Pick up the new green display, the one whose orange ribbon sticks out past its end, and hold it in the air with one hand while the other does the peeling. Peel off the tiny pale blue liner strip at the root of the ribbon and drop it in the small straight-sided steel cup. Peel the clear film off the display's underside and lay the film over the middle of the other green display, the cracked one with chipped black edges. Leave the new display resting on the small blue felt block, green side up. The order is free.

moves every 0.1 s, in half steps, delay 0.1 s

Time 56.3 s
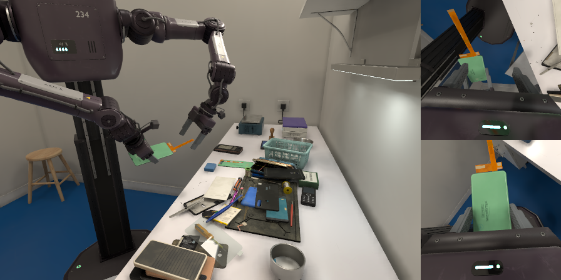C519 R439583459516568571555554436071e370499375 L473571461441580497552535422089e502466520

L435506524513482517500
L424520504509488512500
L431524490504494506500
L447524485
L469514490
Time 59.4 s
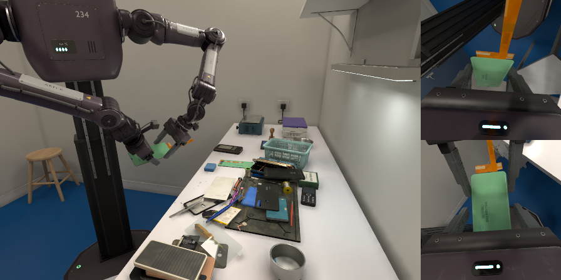C519 R439583459516568571555554436089e370499376 L446582464431572497556551435072e501477518

R490470469
R487452449500500500497 L506500506498496498500
R486440433502502500497 L521504513498488492500
R488442427506510498494 L533506522495480488500
R498454422510520497500 L544508528493476486500
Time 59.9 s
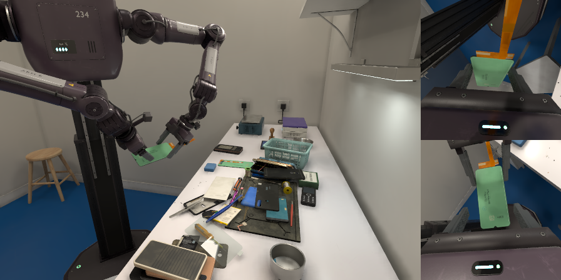C519 R437572446518568572554554435084e364492369 L450583466434575492562548438072e501474519

R506468424514526497494 L550510531491472484500
R510480427518528495500 L552512533491472482500
R512486431518530495493 L554512533493472482500
R512486429518532495500 L554510531493472482500
R512486431518532495494 L554510531491472482500
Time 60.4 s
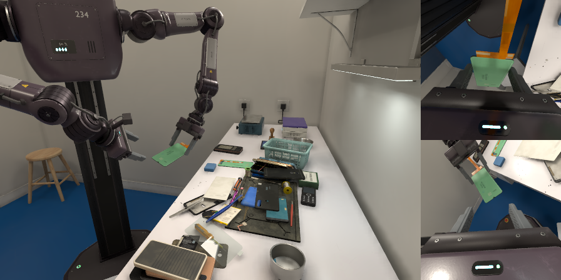C519 R439565425539556573538562432070e345492363 L464586474451582471582533454072e500458521

R510486431518530495500 L554510533491470484500
R510486429518530497494 L556510533491470484500
R512488429518532497500 L554510535491472482500
R510488433518532495494 L554512533491472482500
R508488433518530495500 L552518531493472482500
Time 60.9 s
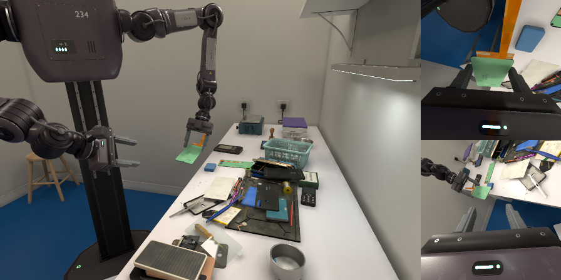C519 R443562406562542566520573434053e331496364 L480589484474585454596516477072e499453521

R506490436518530495494 L550530531493474484500
R504492438518532495500 L548540531493476484500
R505494440518532495494 L542542528493478486500
R503494442518532495500 L533536522495482488500
R501496444518530495495 L521524515498488492500
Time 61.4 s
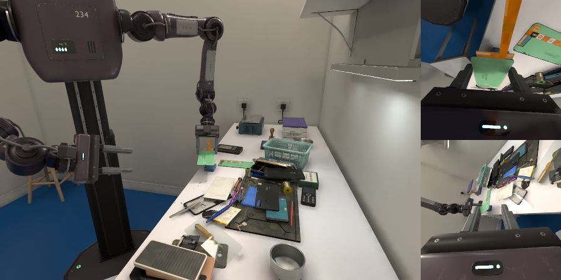C519 R445560388581529551506583444041e322502368 L493599491497584445600502499072e500464523

R499498444516530495500 L508508506
R499498444516532495494
R497498444518532497500 L498498500
R495498446518530497495
R497498448518530495500
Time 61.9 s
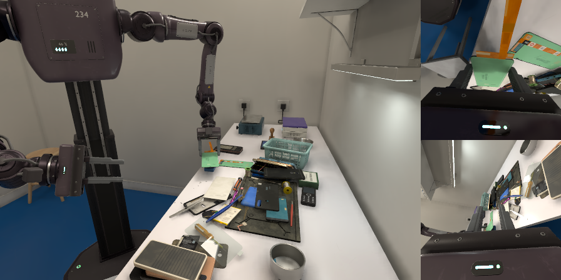C519 R445559372594519529494591459025e315508374 L496601493501583445600500503072e500469523

R497500454514528495497
R496500464512522497500
R497498476508514498500
hold
hold
